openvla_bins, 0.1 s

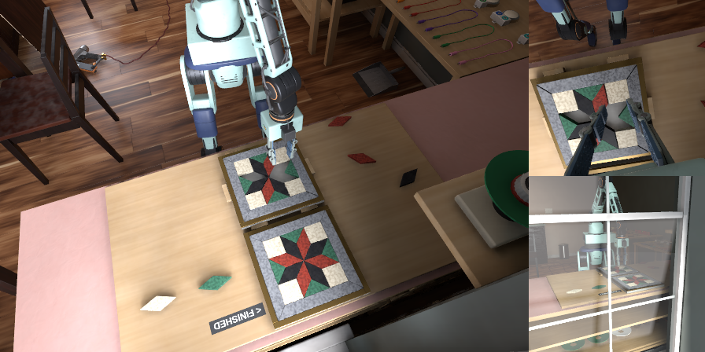R 51 -64 962, 4 52 86, 92 -36 17, 44. Base. Camera 870, -4 -51 -86

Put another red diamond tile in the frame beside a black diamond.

146 126 128 128 123 121 82 128 128 128
